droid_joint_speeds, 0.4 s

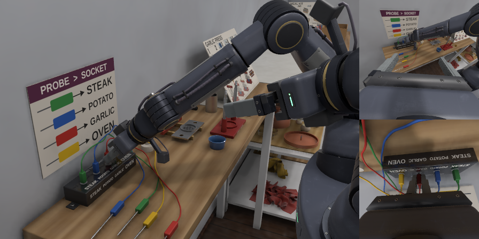R joints -48 68 -32 75 -45 22 79, 659 47 64, 70 -8 -71, 11 99 0, 12. L joints -10 -50 -22 127 19 58 120, 267 246 341, 70 -59 -41, -61 -78 8, 110. Torso joints 538. Base. Camera 229 741 512, 30 -87 -39, -95 -32 0

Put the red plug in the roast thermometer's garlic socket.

[-0.01, 0.08, -0.04, 0.00, 0.00, -0.06, 0.06, 1.00, 0.00, 0.00, 0.00, 0.00, 0.00, 0.00, 0.00, 0.00, 0.000, 0.000, 0.000, 0.000]
